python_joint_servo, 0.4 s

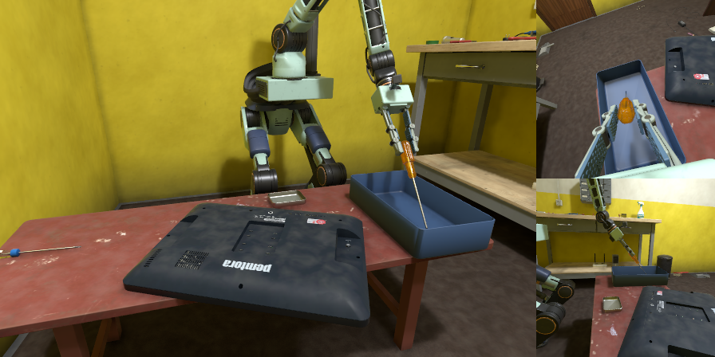R joints -22 44 4 119 48 -28 156, 582 165 198, 64 -4 -76, -7 -100 0, 32. Torso joints 123. Camera 1342 -416 443, -91 22 -36, 24 97 -1
arm.servo_j([-0.379, 0.760, 0.073, 2.073, 0.838, -0.485, 2.731])
arm.gripper.move(0.032)
torso.move(0.123)

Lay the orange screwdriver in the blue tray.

arm.servo_j([-0.275, 0.888, 0.200, 2.055, 0.768, -0.619, 2.745])
arm.gripper.move(0.000)
torso.move(0.121)
